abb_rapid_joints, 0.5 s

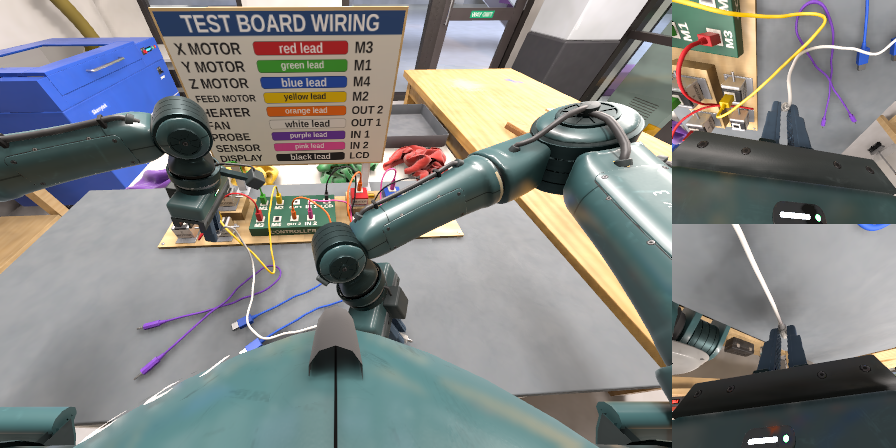R joints 94 12 -111 121 103 -96 37, 244 -104 48, -19 -49 -85, 94 -34 -1, 11. L joints 91 52 -88 117 87 -103 -27, 403 238 126, 1 20 -98, -100 3 0, 11. Torso joints 416. Base. Head 0 47. Camera 109 1 463, 68 0 -73, 0 -100 0
T_ROB_R: MoveAbsJ [93.9,12.3,-110.6,120.9,102.9,-96.0,36.7], vmax, fine, tool0;
T_ROB_R: g_MoveTo 10.5;
T_ROB_L: MoveAbsJ [91.2,51.6,-87.8,117.0,86.6,-102.9,-26.8], vmax, fine, tool0;
T_ROB_L: g_MoveTo 10.5;
Set_torso [415.7];
Set_base [0.0,0.0,0.0];
Set_head [-0.1,47.0];

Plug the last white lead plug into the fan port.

T_ROB_R: MoveAbsJ [104.0,40.1,-95.1,126.9,102.6,-89.4,18.1], vmax, fine, tool0;
T_ROB_R: g_MoveTo 0.0;
T_ROB_L: MoveAbsJ [92.9,43.9,-79.2,108.7,97.3,-97.6,-24.4], vmax, fine, tool0;
T_ROB_L: g_MoveTo 0.0;
Set_torso [417.3];
Set_base [-0.2,0.0,0.0];
Set_head [0.1,47.0];
